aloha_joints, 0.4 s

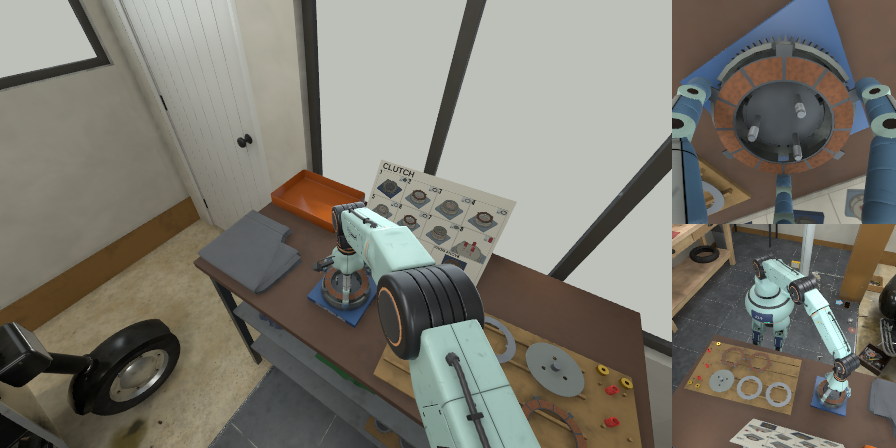R joints -47 68 49 -3 60 18, 460 505 67, 0 1 -100, 86 50 0, 140, tips 0 -79 148, 68 39 148, -67 39 148. Torso joints 321. Base. Camera 36 256 776, 59 40 -70, 56 -83 0
[-0.821, 1.191, 0.848, -0.055, 1.050, 0.319, 0.99, 0.000, -0.079, 0.148, 0.068, 0.039, 0.148, -0.067, 0.039, 0.148, 0.321, 0.000, 0.000, 0.000]

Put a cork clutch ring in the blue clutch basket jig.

[-0.820, 1.222, 0.841, -0.055, 1.023, 0.318, 0.88, 0.000, -0.064, 0.151, 0.047, 0.027, 0.153, -0.048, 0.027, 0.153, 0.321, 0.000, 0.000, 0.000]
